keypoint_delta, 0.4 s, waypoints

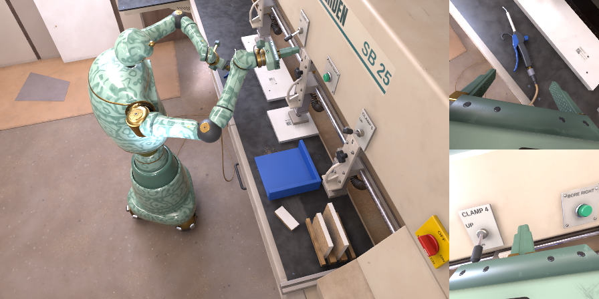R 234 906 1090, 98 -13 13, 13 0 -99, 0. L -63 1344 1497, 34 82 45, 80 0 -60, 110. Base. Camera 2379, -3 82 58, 100 4 0

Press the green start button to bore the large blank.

R534501400505511470500511470 L500500500 B500500500
